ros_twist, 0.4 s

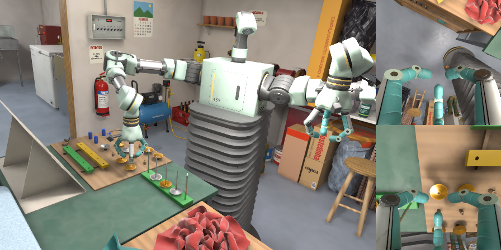R 467 -214 877, 0 -1 -100, -69 -73 1, 42, tips 0 -29 132, 25 14 132, -25 14 132. L 324 421 1118, 0 0 -100, 64 -77 0, 31, tips 0 23 132, 20 -12 133, -20 -12 133. Base. Camera 1163 464 1410, -80 -49 -36, -54 84 8

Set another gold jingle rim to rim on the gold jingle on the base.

right_twist: {linear: {x: 0.001, y: -0.002, z: -0.048}, angular: {x: 0.00, y: 0.00, z: 0.00}}
right_gripper: {position: 0.042}
right_thumb: {thumb_x: 0.000, thumb_y: 0.000, thumb_z: 0.000}
right_index: {index_x: 0.000, index_y: 0.000, index_z: 0.000}
right_middle: {middle_x: 0.000, middle_y: 0.000, middle_z: 0.000}
left_twist: {linear: {x: -0.001, y: 0.000, z: 0.000}, angular: {x: 0.00, y: 0.00, z: 0.00}}
left_gripper: {position: 0.031}
left_thumb: {thumb_x: 0.000, thumb_y: 0.000, thumb_z: 0.000}
left_index: {index_x: 0.000, index_y: 0.000, index_z: 0.000}
left_middle: {middle_x: 0.000, middle_y: 0.000, middle_z: 0.000}
cmd_vel: {linear: {x: 0.000, y: 0.000}, angular: {z: 0.000}}
